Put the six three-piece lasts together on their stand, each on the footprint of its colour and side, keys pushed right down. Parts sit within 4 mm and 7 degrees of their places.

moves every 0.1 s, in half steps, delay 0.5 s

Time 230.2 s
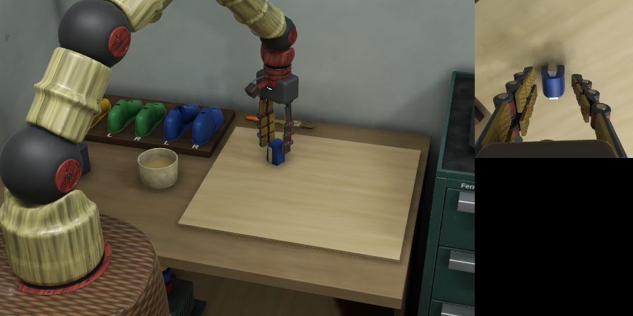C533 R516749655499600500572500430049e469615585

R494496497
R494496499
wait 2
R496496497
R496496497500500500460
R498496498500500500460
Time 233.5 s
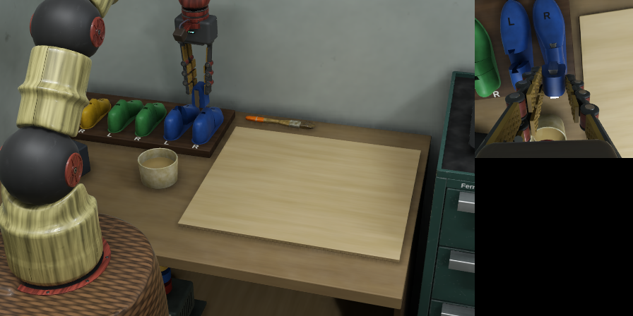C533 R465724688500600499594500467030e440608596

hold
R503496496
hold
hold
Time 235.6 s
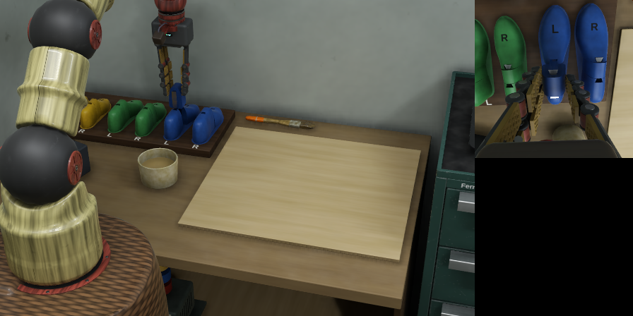C533 R455731695499600500596500471030e436615602

R502508498
R502508498
R502508498
R500508498
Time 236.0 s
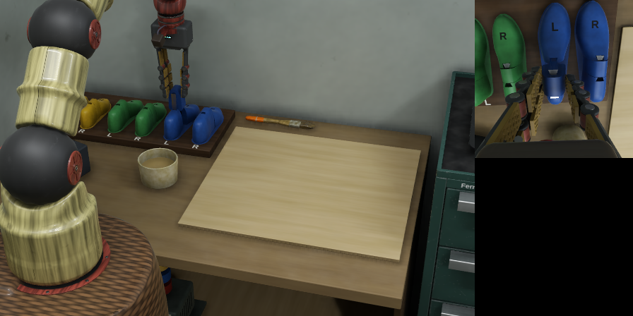C533 R454732694500600500596500471030e436615601

R500508498
R500508498
R503508496
R503508496
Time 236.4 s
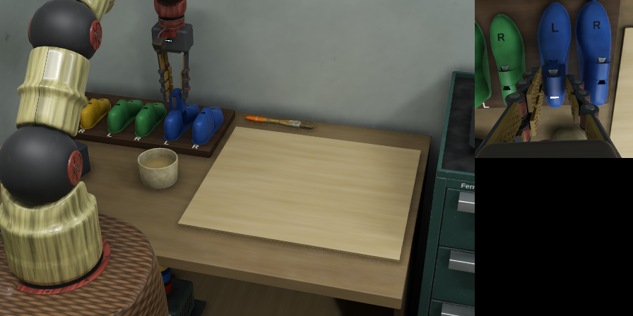C533 R454735695499600500596500471030e436616602

R503508496
R500508498
R500508498
R501510496
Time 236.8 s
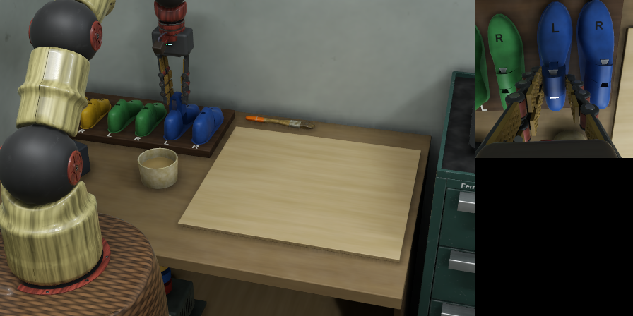C533 R454737695499600500596500471030e436618603

R501510496
R501508496
R502508498
R502508498
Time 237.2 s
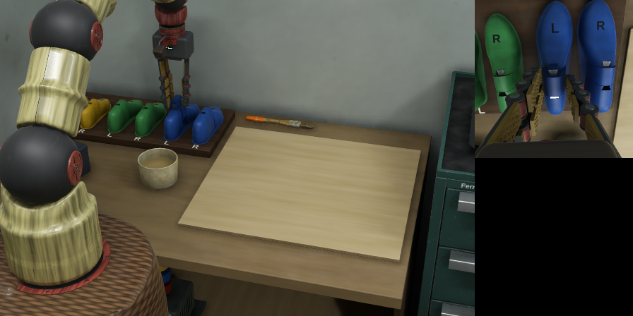C533 R454740695499600500596500471030e436619604

R502506498
R500500498
hold
hold
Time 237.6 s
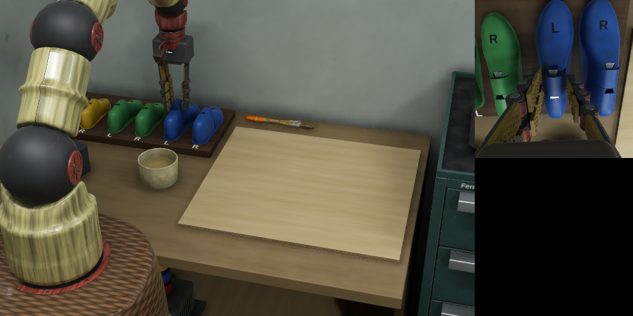C533 R454742695499600500596500471030e436620604

hold
R503496496500500500510
R503496496500500500508
hold
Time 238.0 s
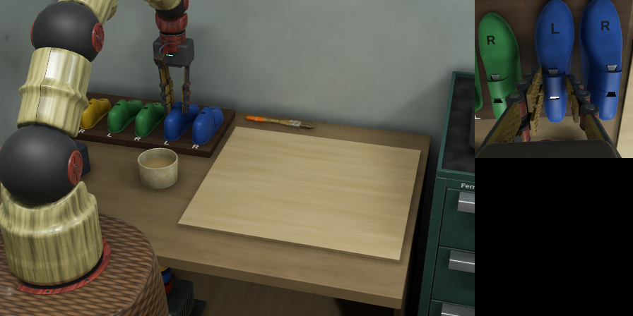C533 R454744695499600500596500471030e436621605

R500496498
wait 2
R502492498
R502480500
R503472504
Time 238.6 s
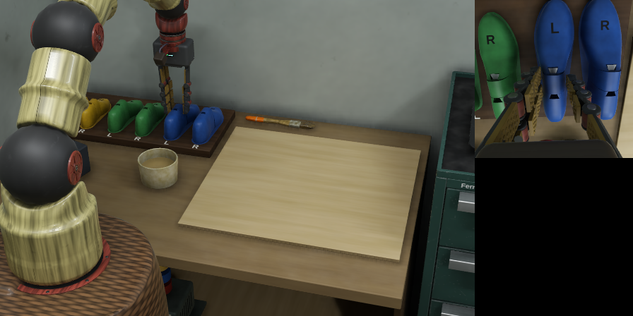C533 R454744695500600500596500471039e436621604

R503472508
R503482508
R503490504
hold
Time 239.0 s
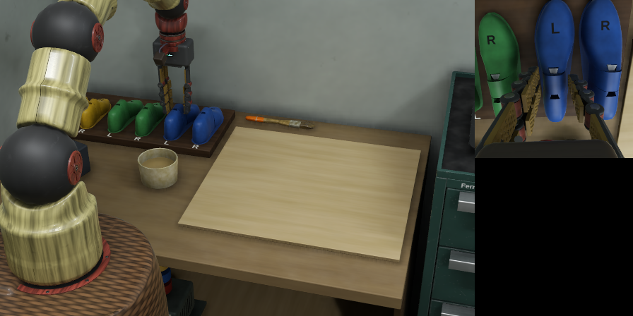C533 R454743695500600500596500471038e436621604

hold
hold
hold
R500494498502498500462
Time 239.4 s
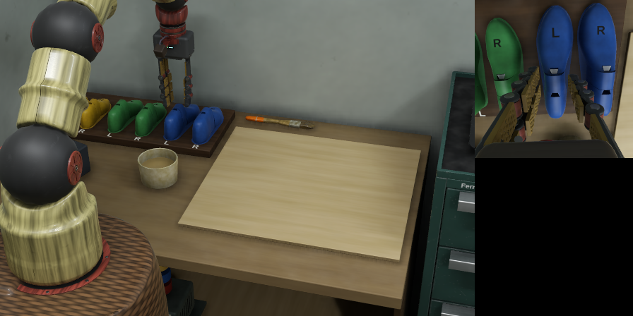C533 R455739697500600500596500471038e436621605

hold
R501494496500500500500
hold
R502500498
R502502498
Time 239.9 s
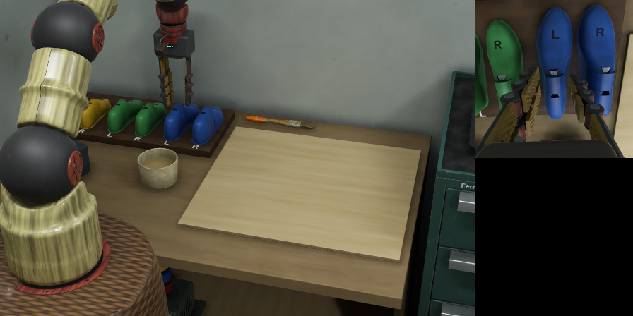C533 R455739697500600500596500471038e436620604

R500504498
R501504496
R501512494
R501520492
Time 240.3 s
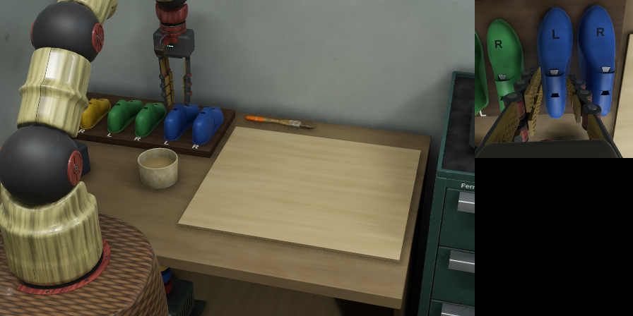C533 R455739697500600500596500471026e436620604

R499524492
R500534488
R500536488
hold
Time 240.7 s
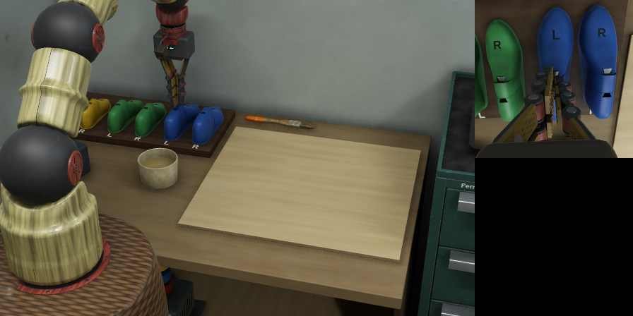C533 R455741697500600500596500471000e437621605

R499528490
R501516494
R501508494
R501500496
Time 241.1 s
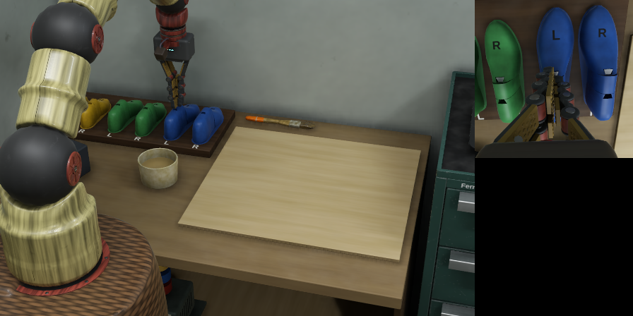C533 R455741697500600501596501471000e437622605

hold
hold
hold
R501486496502500500540
